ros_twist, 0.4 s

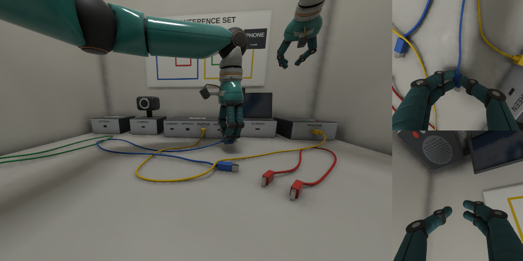R 795 -172 1132, 78 -12 -62, 16 99 1, 20, tips 0 -19 146, 12 18 147, -12 18 147. L 563 40 890, 0 1 -100, 89 46 0, 7, tips 0 11 144, 12 -13 146, -12 -12 146. Base. Head 16 12. Camera 188 26 984, 94 27 -21, 27 -96 0

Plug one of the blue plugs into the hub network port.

right_twist: {linear: {x: 0.000, y: 0.000, z: 0.000}, angular: {x: 0.00, y: 0.00, z: 0.00}}
right_gripper: {position: 0.020}
right_thumb: {thumb_x: 0.000, thumb_y: 0.000, thumb_z: 0.000}
right_index: {index_x: 0.000, index_y: 0.000, index_z: 0.000}
right_middle: {middle_x: 0.000, middle_y: 0.000, middle_z: 0.000}
left_twist: {linear: {x: 0.000, y: 0.001, z: -0.014}, angular: {x: 0.00, y: 0.00, z: 0.00}}
left_gripper: {position: 0.000}
left_thumb: {thumb_x: 0.000, thumb_y: -0.010, thumb_z: -0.003}
left_index: {index_x: 0.000, index_y: 0.009, index_z: -0.003}
left_middle: {middle_x: 0.000, middle_y: 0.010, middle_z: -0.003}
cmd_vel: {linear: {x: 0.000, y: 0.000}, angular: {z: 0.000}}
head: {pan: 0.00, tilt: 0.00}
